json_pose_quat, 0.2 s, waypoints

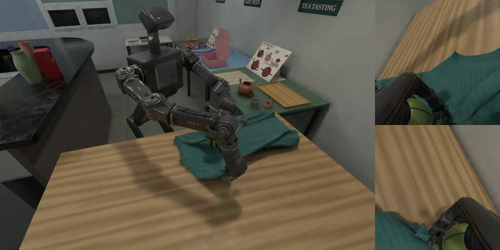R 674 -204 921, -34 2 -94, 94 -5 -34, 0, tips 15 38 125, 21 51 125, 5 50 126, -12 47 122, -28 49 110. L 504 -86 866, 1 1 -100, -9 100 1, 0, tips 16 -35 126, 22 -51 126, 8 -51 127, -12 -47 122, -28 -49 109. Base. Camera 841 -605 1488, -54 56 -63, 73 68 -3
{"right": {"position": [0.674, -0.204, 0.921], "rotation": [0.126, -0.714, -0.678, 0.120], "gripper": 0.000, "thumb": [0.015, 0.038, 0.125], "index": [0.021, 0.051, 0.125], "middle": [0.005, 0.050, 0.126], "ring": [-0.012, 0.047, 0.122], "little": [-0.028, 0.049, 0.110]}, "left": {"position": [0.504, -0.086, 0.866], "rotation": [0.004, -0.047, 0.999, 0.003], "gripper": 0.000, "thumb": [0.016, -0.035, 0.126], "index": [0.022, -0.051, 0.126], "middle": [0.008, -0.051, 0.127], "ring": [-0.012, -0.047, 0.122], "little": [-0.028, -0.049, 0.109]}, "base": [0.000, 0.000, 0.000]}

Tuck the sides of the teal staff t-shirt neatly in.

{"right": {"gripper": 0.001, "thumb": [0.019, 0.073, 0.106], "index": [0.019, 0.033, 0.116], "middle": [0.005, 0.037, 0.119], "ring": [-0.012, 0.048, 0.122]}, "left": {"position": [0.500, -0.088, 0.877], "rotation": [0.004, -0.040, 0.999, 0.003], "thumb": [0.019, -0.074, 0.106], "index": [0.018, -0.030, 0.116], "middle": [0.005, -0.037, 0.120], "ring": [-0.012, -0.048, 0.122]}}
